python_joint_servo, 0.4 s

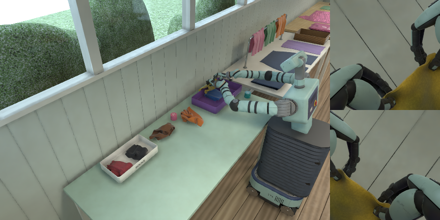R joints 80 34 -49 68 37 -44 68, 775 -60 131, 49 30 -82, 84 9 53, 5, tips 16 34 103, 18 51 105, 3 51 105. L joints 86 34 -59 65 36 -42 78, 778 35 130, 48 -29 -82, -84 9 -53, 6, tips 14 -34 103, 17 -51 105, 4 -54 105. Torso joints 159. Base. Camera -180 1707 1267, 54 -60 -59, -76 -64 -5
right.servo_j([1.390, 0.597, -0.856, 1.189, 0.646, -0.760, 1.191])
right.gripper.move(0.005)
right.move_thumb(0.016, 0.034, 0.103)
right.move_index(0.018, 0.051, 0.105)
right.move_middle(0.003, 0.051, 0.105)
left.servo_j([1.494, 0.587, -1.036, 1.139, 0.624, -0.730, 1.363])
left.gripper.move(0.006)
left.move_thumb(0.014, -0.034, 0.103)
left.move_index(0.017, -0.051, 0.105)
left.move_middle(0.004, -0.054, 0.105)
torso.move(0.159)
base.move(0.000, 0.000, 0.000)

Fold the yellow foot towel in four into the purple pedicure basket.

right.servo_j([1.378, 0.609, -0.851, 1.226, 0.660, -0.791, 1.204])
right.gripper.move(0.000)
right.move_thumb(0.014, 0.047, 0.098)
right.move_index(0.017, 0.040, 0.101)
right.move_middle(0.004, 0.046, 0.103)
left.servo_j([1.483, 0.599, -1.033, 1.176, 0.632, -0.761, 1.375])
left.gripper.move(0.000)
left.move_thumb(0.015, -0.046, 0.098)
left.move_index(0.017, -0.041, 0.101)
left.move_middle(0.004, -0.048, 0.103)
